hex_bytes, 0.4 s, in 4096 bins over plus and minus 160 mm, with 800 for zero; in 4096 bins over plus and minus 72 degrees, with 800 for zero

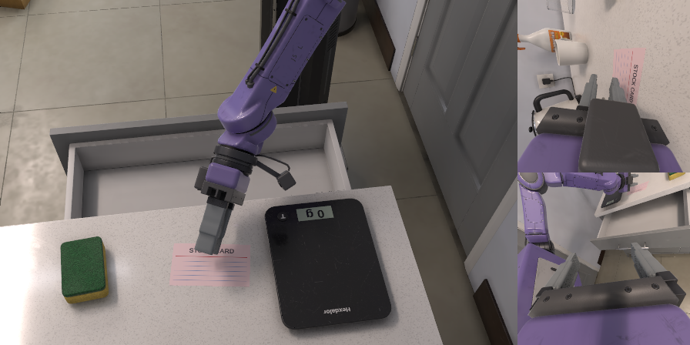R -229 624 1060, 60 40 -69, -80 37 -48, 94. L -68 811 461, -28 52 -81, 17 85 49, 26. Camera 1775, 1 80 60, 100 -1 0

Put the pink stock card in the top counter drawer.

8008008008008008000007F27E2825805801805BA0
